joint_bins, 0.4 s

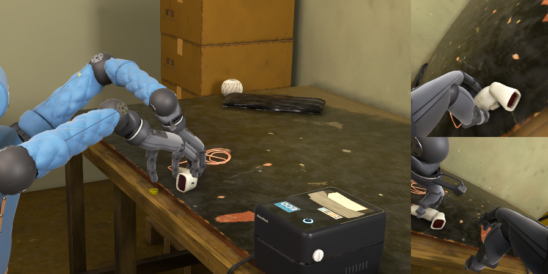R joints 133 5 -89 82 -102 59 -118, 619 151 106, 11 26 -96, 86 46 22, 77, tips 16 0 123, 28 93 125, 6 93 124, -17 93 121. L joints -16 134 41 104 96 -84 83, 582 358 25, -23 -1 -97, -72 -67 17, 36, tips 17 -20 123, 26 -73 125, 6 -73 124, -15 -69 121. Torso joints 130. Camera 1136 -1309 670, -27 92 -29, 96 29 2

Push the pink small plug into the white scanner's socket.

128 128 128 128 128 128 128 203 128 128 128 128 128 128 128 128 128 128 128 128 131 136 127 121 138 116 152 57 129 128 128 128 129 127 128 129 128 128 129 128 128
